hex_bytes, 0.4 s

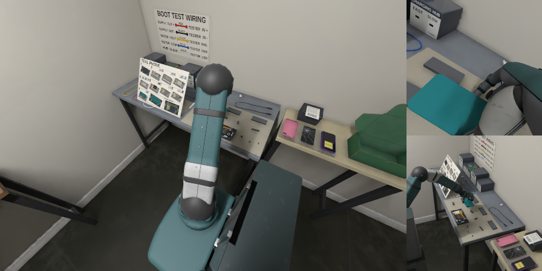R 86 613 758, -23 96 13, 52 1 86, 47, tips 15 4 124, 15 87 125, 6 45 62. Base. Head -59 50. Camera 1540, 0 77 64, 100 0 0

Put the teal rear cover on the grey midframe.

7717237189EA4DB49AAA880080080080080080080080080080A8007FF800800
